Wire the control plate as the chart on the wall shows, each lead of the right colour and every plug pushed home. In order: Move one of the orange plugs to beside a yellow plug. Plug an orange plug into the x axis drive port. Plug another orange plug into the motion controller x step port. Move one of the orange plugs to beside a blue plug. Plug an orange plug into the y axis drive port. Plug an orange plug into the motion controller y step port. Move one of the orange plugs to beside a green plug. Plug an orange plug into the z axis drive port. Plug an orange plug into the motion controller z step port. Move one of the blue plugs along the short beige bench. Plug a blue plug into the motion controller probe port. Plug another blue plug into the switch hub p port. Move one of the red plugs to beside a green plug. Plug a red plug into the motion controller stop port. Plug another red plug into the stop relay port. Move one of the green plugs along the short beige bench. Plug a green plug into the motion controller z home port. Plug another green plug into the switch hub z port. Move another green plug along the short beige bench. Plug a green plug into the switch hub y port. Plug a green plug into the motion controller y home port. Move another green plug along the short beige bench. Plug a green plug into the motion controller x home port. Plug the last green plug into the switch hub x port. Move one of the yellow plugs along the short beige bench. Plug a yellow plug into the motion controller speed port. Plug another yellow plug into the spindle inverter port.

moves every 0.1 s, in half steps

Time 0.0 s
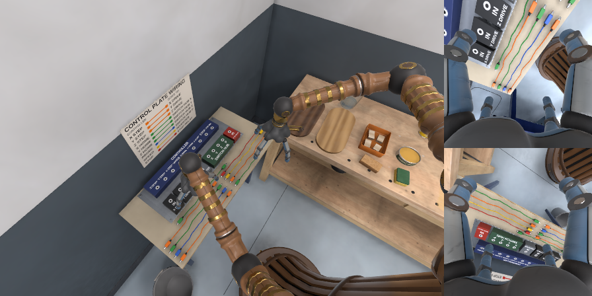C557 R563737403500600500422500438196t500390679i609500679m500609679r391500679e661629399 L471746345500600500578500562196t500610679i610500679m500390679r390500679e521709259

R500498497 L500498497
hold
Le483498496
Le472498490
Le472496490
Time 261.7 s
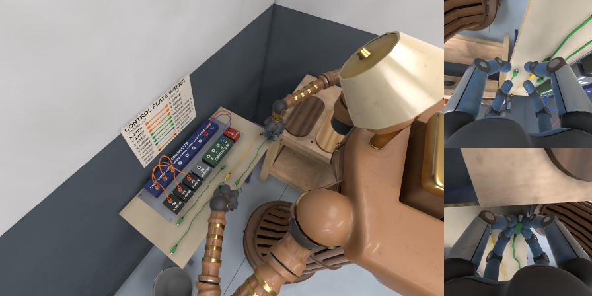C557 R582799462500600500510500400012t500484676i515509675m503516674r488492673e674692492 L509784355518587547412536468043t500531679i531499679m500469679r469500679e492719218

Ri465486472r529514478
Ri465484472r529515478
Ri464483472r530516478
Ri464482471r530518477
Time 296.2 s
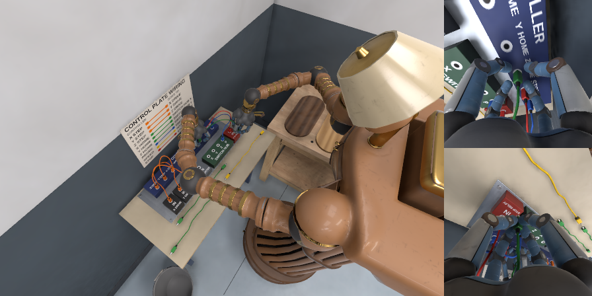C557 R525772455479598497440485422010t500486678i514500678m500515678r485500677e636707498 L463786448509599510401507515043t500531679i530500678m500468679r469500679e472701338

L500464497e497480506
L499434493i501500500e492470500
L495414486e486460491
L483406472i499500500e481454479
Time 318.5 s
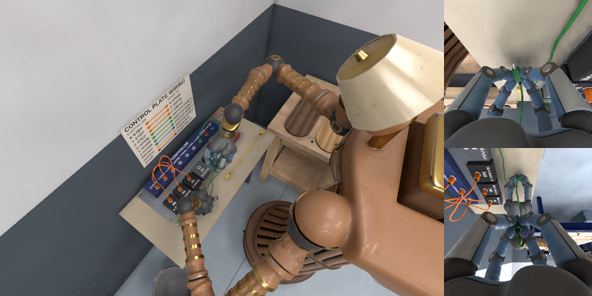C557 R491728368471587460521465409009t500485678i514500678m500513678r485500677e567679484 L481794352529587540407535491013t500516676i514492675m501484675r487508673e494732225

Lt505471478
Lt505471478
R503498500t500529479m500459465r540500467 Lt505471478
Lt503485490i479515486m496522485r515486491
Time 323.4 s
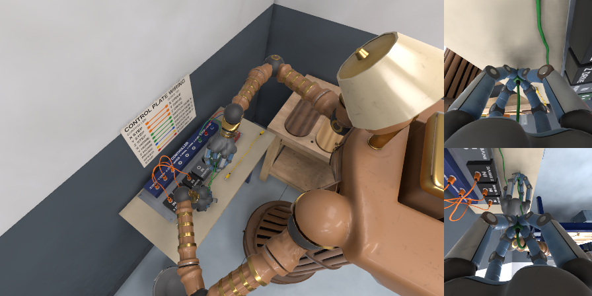C557 R492728368471587460521465409009t500485678i515500678m501513678r486500677e568679484 L481794352536590526408528529006t500512676i512499677m499487676r488501676e483725234

R510512523501506499500 L497460497
R517522542503514497500 L496432498e480464499
R522530556504518496500 L493412504499500501500e470452506
R524534562506520495500 L488406525497500503500e459450527
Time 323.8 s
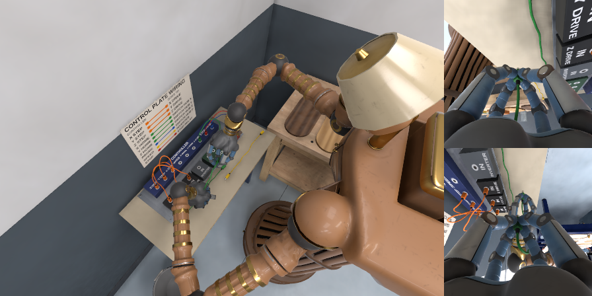C557 R494733376469588464512466407009t500485678i515500678m501513678r486500677e574680488 L480781352535590525408527528007t500513677i513499677m499486677r487501677e480718233

R524534562506520495500 L482416549497500503500e451454553
R521536562506520495500 L478444577496498504500t500473480i460502467m501538469e444464581
R521536562506520495500 L476472598494496505500e444476605
R521536562507520493500 L476486607493496507500e448476615
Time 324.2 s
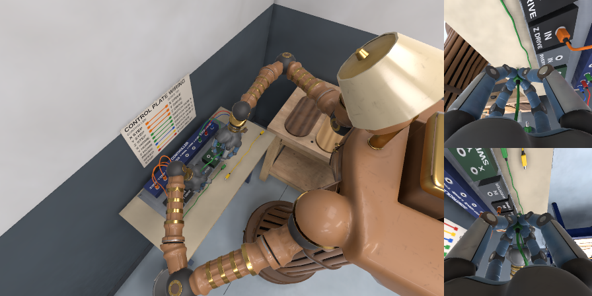C557 R499743392468591474494470405009t500485678i515500678m501513678r486500677e584682493 L474768371531593522407525525008t500513677i514499677m499486677r486501677e468709249

R523534563506520495500 L476490607494496508500e457474616
R524536562505520493500 L477490605495496510500e465474613
R523534560505520493500 L476488604495496510500i459503467m502538469r540498467
R523534560505522493500 L473490604495496510500
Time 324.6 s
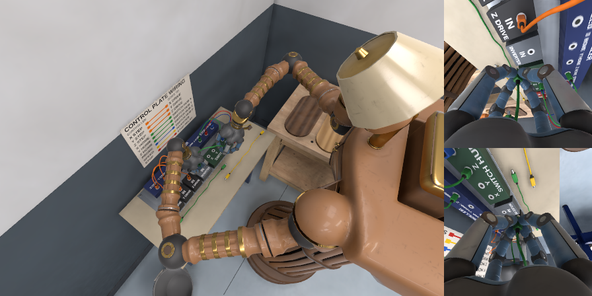C557 R503750405469593480480473406009t500485678i515500678m501513678r486500677e594684497 L468766391526595518405522522009t500514677i514499678m499486677r486501678e460703274

R521534559505520493500 L471492605495496510500
R520536560506520492500 L471492602495496510500t500472479i459504466e493470620
R520536560505520493500 L471492602494496508500e502470620
R521534559505520493500 L469492602495496510500e510474621
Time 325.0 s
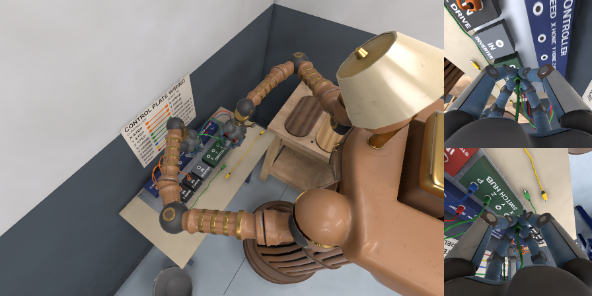C557 R508759421471595489462478410009t500485678i515500678m501513678r486500677e603686499 L461764417520597513403518519009t500514677i514499678m499486677r486501678e459697301

R521534559503520492500 L470500598495496510500e519480618
R520534560503520492500 L474522581497496508500e524494603
R520534560503520492500 L480548561497498508500e528512583
R519534556502520493500 L486562535e523524555
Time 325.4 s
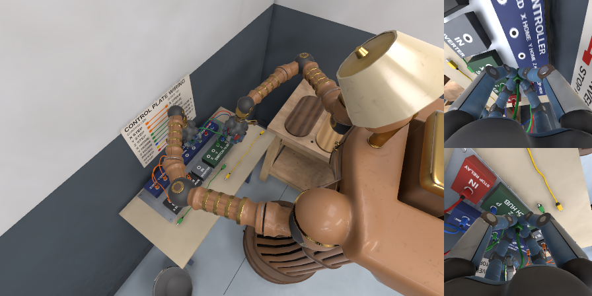C557 R512766433476597494449482416009t500485678i515500678m501513678r486500677e611688500 L456769433516598510402514517009t500514677i514499678m499486677r486501678e464695323

R516530550503518494500 L494562514501498504500i458501465m501539468r541499466e516528529
R513520535503514494500 L496548501
R509512519502508496500 L499528496
R504504507 L500512494
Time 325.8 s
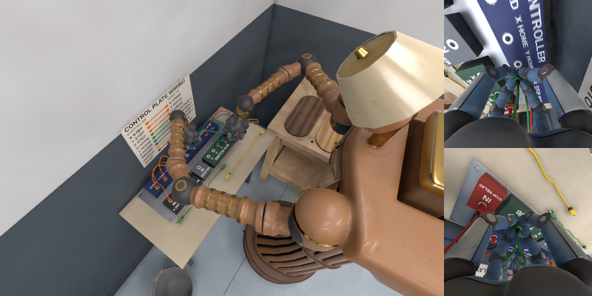C557 R515772442479598497440485422009t500485678i515500678m501513678r486500677e616690501 L455780436514598510402513516009t500514677i514498678m499486677r486501678e466699326

hold
hold
hold
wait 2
R500498494 L499496496
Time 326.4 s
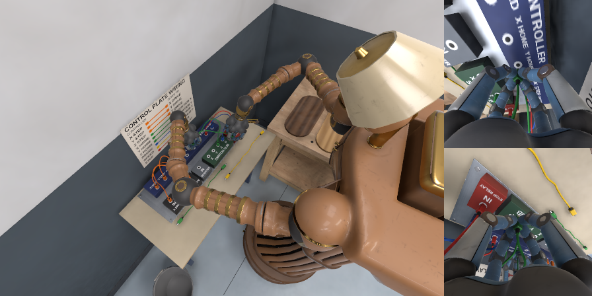C557 R515772442479598497440485422009t500485678i515500678m501513678r486500677e616690501 L455780436514598510402512516009t500514677i514498678m499486677r486501678e466700326

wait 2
R500498497
hold
L502498496499500501500
L502500496494500508500
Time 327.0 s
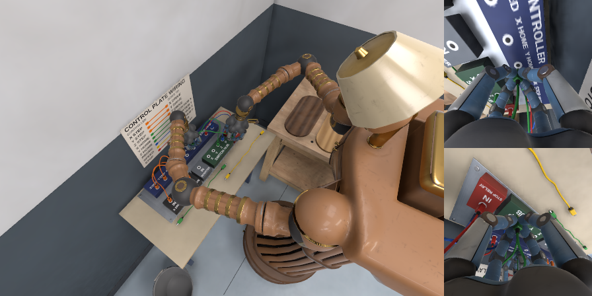C557 R515772442479598497440485422009t500485678i515500678m501513678r486500677e616690501 L454780435514599510402512516009t500514677i514498678m499486677r486501678e466699326

L501502499491500514500
L501504499494500511500
L500506497
L502510496
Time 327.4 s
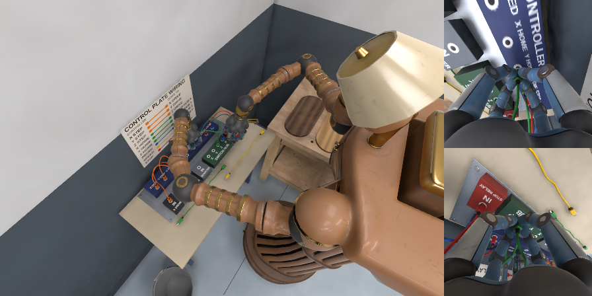C557 R515772442479598497440485422009t500485678i515500678m501513678r486500677e616690501 L454781435506600505401506515009t500514677i514498678m499486677r486501678e467698329

L502512496
L502514496
L500518497
L500522497
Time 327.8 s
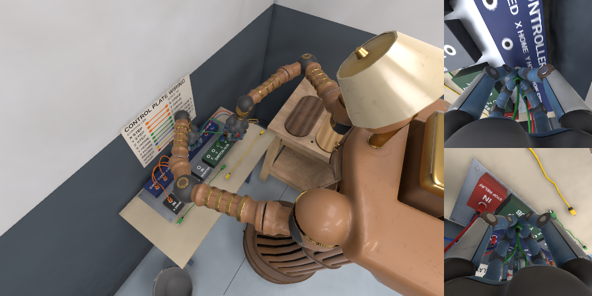C557 R515772442479598497440485422009t500485678i515500678m501513678r486500677e616690501 L454784435507600506401506515009t500514677i514498678m499486677r486501678e467700329

L502526496
L502524496
L502520496
L502512496e504500510
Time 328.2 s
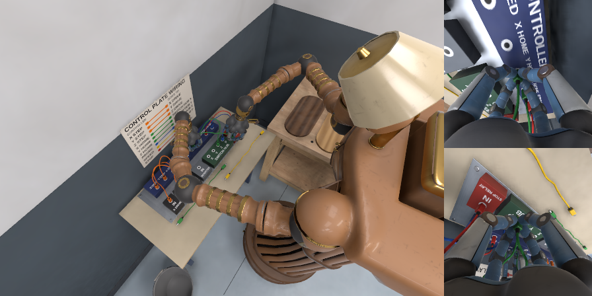C557 R515772442479598497440485422009t500485678i515500678m501513678r486500677e616690501 L454785435507600506401506515009t500514677i514498678m499485677r486500677e468701329

L502502496
hold
L502502496
hold
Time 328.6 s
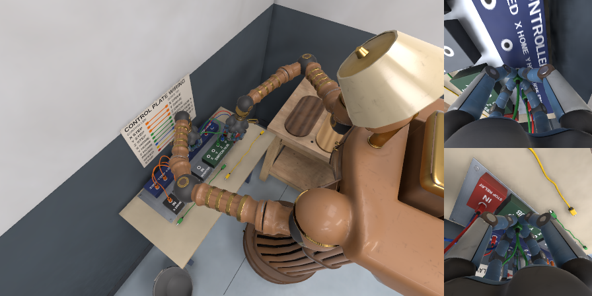C557 R515772442479598497440485422009t500485678i515500678m501513678r486500677e616690501 L454785435507600505401506515009t500514677i514498678m499485677r486500678e467700329

hold
Lt500478485i467502476m501531477r533500476
Lt500492495i488501493m500512493r512500493
Lt500501500i501500500m500499500r500499500
Lt500501500m500499500r499500500
Lt500501500i501500500m500499500r499500500
Lt500502499i502500499m500498499r499500499
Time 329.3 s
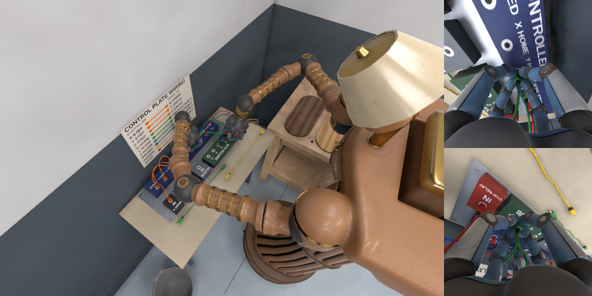C557 R515772442479598497440485422009t500485678i515500678m501513678r486500677e616690501 L454786435507600505401506515014t500516678i516498678m499483678r483501679e467700329

Lt500506500i507500500m500494500r494500500
Lt500514500i515501500m501486501r487499500
Lt500513501r485499500
Lr490500501
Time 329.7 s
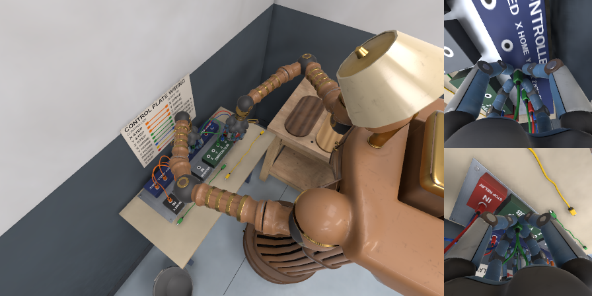C557 R515772442479598497440485422009t500485678i515500678m501513678r486500677e616689501 L454786435507600505401506515032t500526678i525499678m499475678r476500678e467700329

Lt500503501i504501501
Lr499500501
Rm498459466
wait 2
L500482497
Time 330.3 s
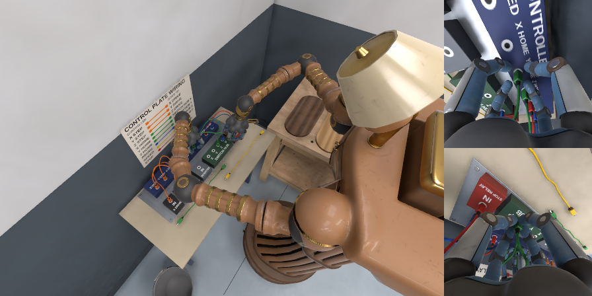C557 R515772442479598497440485422009t500485678i514500678m501513678r486500677e616689501 L454786435507600505401506515043t500531679i532500679m500469678r468500679e467700329

L500462497
L499436493
L496418487e488456492
L484408474
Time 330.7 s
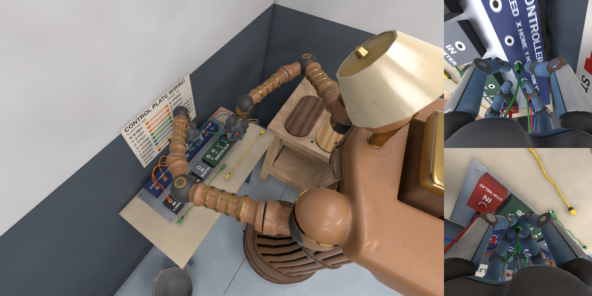C557 R515772442479598497440485422009t500485678i514500678m501513678r486500677e616690501 L454776435506600506401505515043t500531679i532500679m500469678r468500679e465693327

L475408461
L465412448
R499498496500502500500 L463416442e483460458
R493500487501510499500 L470422432499498499500e484462447
